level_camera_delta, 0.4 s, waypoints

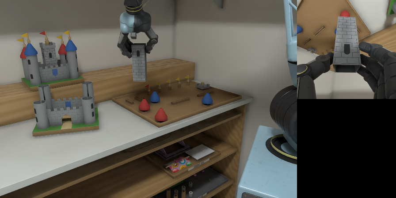R -42 150 1018, 4 84 55, -99 -2 10, 47, tips 0 -37 176, 30 34 178, 0 34 178, -30 34 178. Camera 455, -1 34 94, 100 2 0

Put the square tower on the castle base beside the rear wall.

R366501454500481500486t500507499i500496499m500496499r500496499
